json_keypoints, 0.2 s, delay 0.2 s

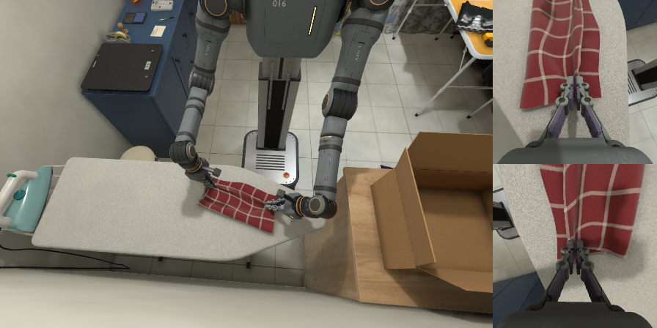R 478 -267 901, 8 23 -97, 96 -29 1, 2. L 553 -23 902, -18 -64 -75, -96 28 0, 2. Camera 794 -70 1763, -43 -6 -90, -7 100 -3
{"right": {"points": [468.8, -294.4, 1017.3, 467.7, -263.4, 900.8, 488.9, -269.9, 901.0]}, "left": {"points": [575.1, 53.6, 991.1, 542.3, -20.1, 901.6, 563.5, -26.4, 901.7]}}

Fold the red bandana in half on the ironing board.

{"right": {"points": [457.8, -292.3, 1013.9, 440.7, -256.4, 897.6, 491.2, -271.9, 897.4]}, "left": {"points": [562.9, 58.3, 989.6, 514.9, -10.7, 899.8, 567.1, -26.0, 900.1]}}
